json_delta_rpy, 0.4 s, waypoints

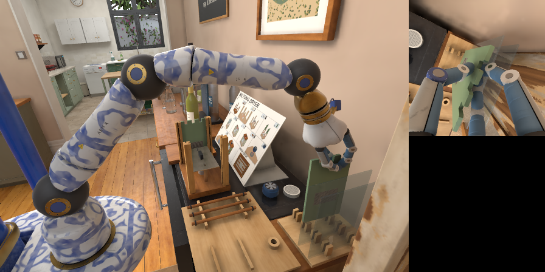R 722 -133 229, 48 -12 -87, -8 -99 10, 0, tips 0 -12 146, 5 4 145, -5 4 146. Base. Camera 303 -470 539, 21 87 -44, 96 -27 -6

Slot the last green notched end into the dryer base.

{"arm": {"position": {"x": -95.3, "y": 85.0, "z": 75.8}, "rotation": {"roll": -1.6, "pitch": -0.3, "yaw": 0.1}, "grip": 0.21, "thumb": {"thumb_x": 0.0, "thumb_y": 25.4, "thumb_z": -16.2}, "index": {"index_x": -28.3, "index_y": -17.7, "index_z": -26.3}, "middle": {"middle_x": 29.2, "middle_y": -17.9, "middle_z": -27.3}}, "base": {"forward": 0.0, "left": -0.1, "turn_left": 0.0}}
